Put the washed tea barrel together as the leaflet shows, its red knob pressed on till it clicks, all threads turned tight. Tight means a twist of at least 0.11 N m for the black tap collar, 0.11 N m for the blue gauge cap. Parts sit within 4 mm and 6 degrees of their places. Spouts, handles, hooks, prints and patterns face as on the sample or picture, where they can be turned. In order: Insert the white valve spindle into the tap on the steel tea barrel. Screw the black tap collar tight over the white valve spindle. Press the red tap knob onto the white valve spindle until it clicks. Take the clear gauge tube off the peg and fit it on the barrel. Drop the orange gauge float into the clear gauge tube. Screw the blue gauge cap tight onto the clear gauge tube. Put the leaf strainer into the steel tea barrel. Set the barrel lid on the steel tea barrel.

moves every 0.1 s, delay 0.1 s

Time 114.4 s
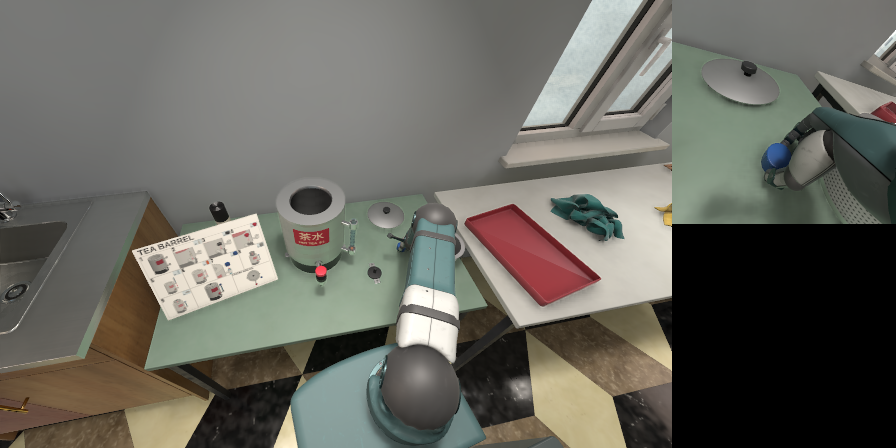C548 R577738435480597513556500583022t515520625i515572625m507544574e561613357

Rt501510498i501490498m500500497
Rt501514497i501487497
Ri502488497m500500497
Rt501514497i502487497m500500497
Rt501513498m500500497
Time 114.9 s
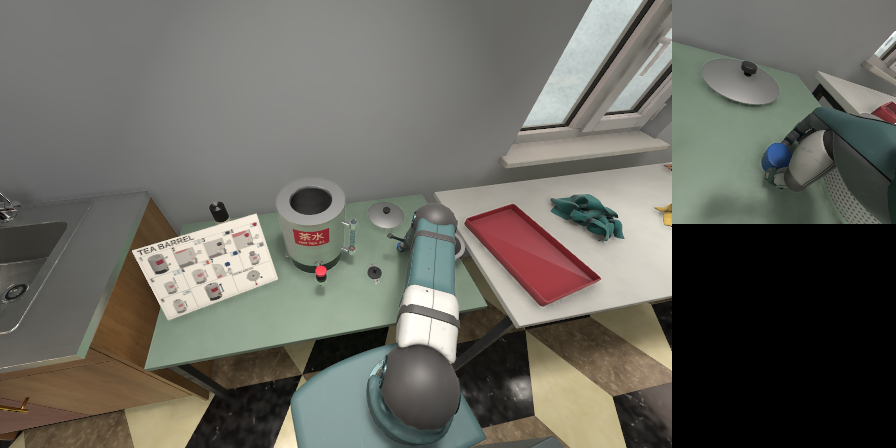C548 R577738435480597513556500583020t515522624i515571625m507544571e561613357

Rm500500497
Rm500500497
R500498500
R499489500m500500497
R497479499
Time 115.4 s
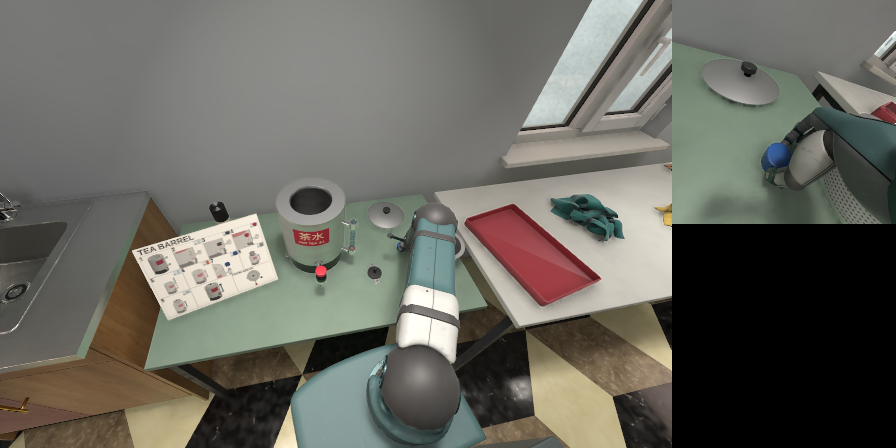C548 R577737435480597513556500583020t515522624i516571625m507544566e561613357

R490468496500498500500
R482461494500497500500m500501498
R476457492500496500500
R473456491500496500500
R472456491499496500500
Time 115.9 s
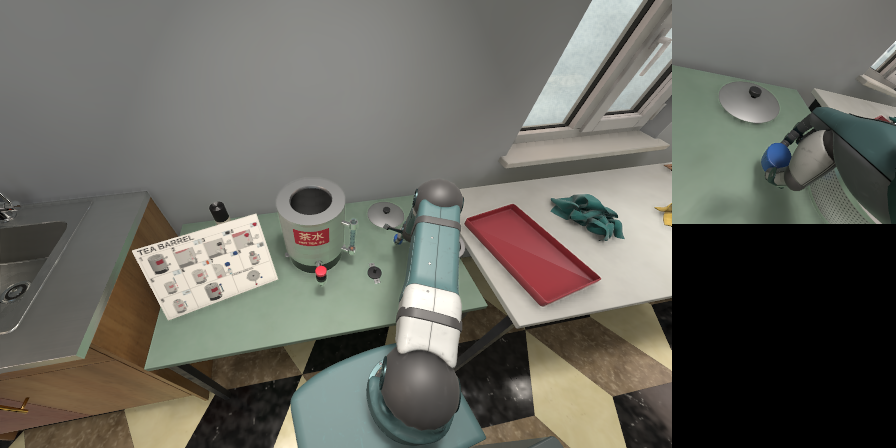C548 R569718432480597513553499585020t515522624i516571625m507545563e557594356

R472456491499495500500
R471455491499495500500
R471455491500496501500
R470455491500495501500
R471456491499495500500
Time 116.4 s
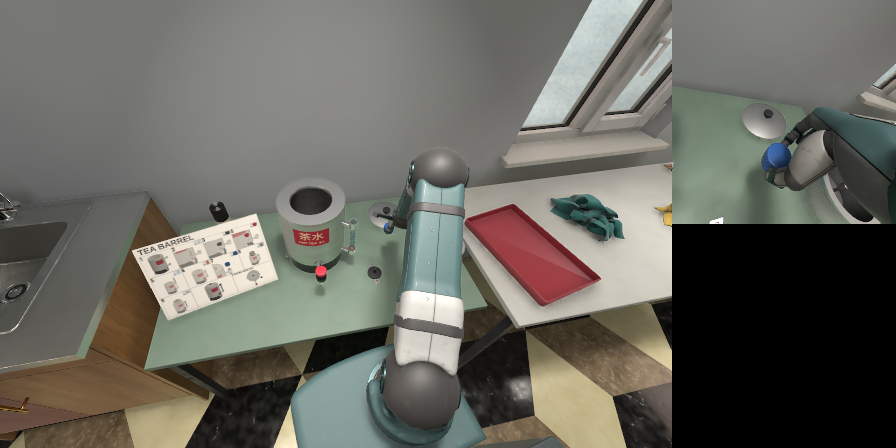C548 R555694426479597512546499589020t515522624i516571625m507545563e549571348

R471456491499495500500
R470456491499495500500
R469457490500494500500
R466460489500494500500
R462466488499493500500
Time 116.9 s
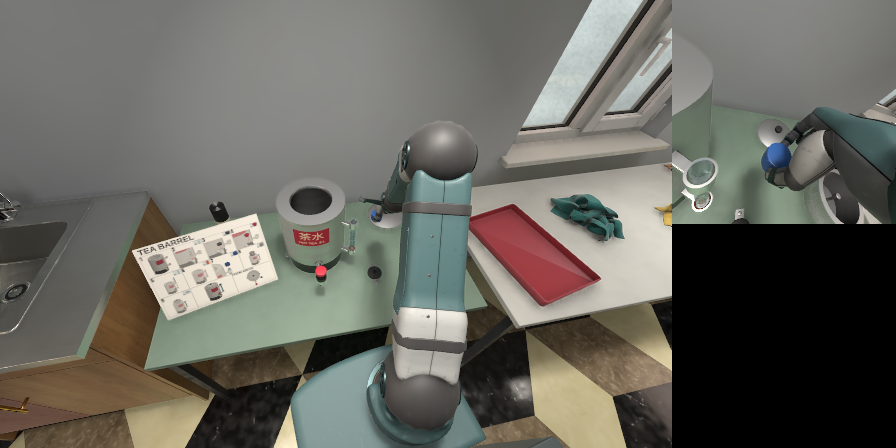C548 R539670421478597509536499593020t515522624i516571625m507545563e541552335

R459474487499492500500
R460488488500492500500
R466501489500494500500
R479507494500496501500
R490508498
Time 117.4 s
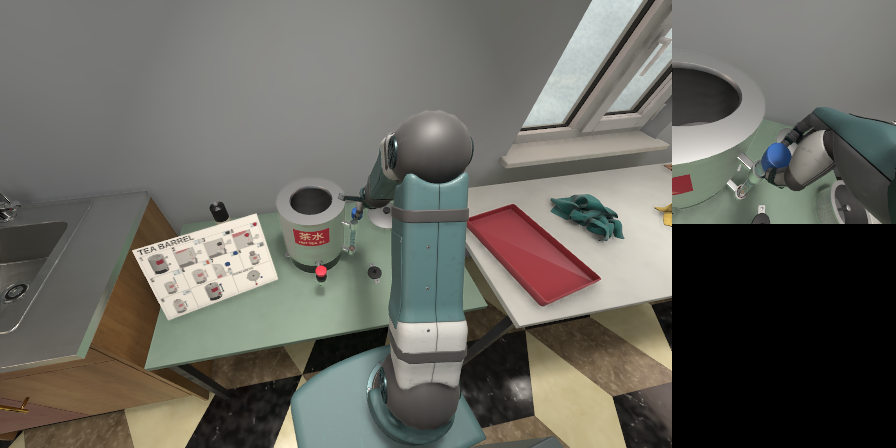C548 R521663414477597506524500597020t515522624i516571625m507545563e533544326

R497505500
R499502500
hold
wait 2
R500504500499499500500
R501508500499499499500
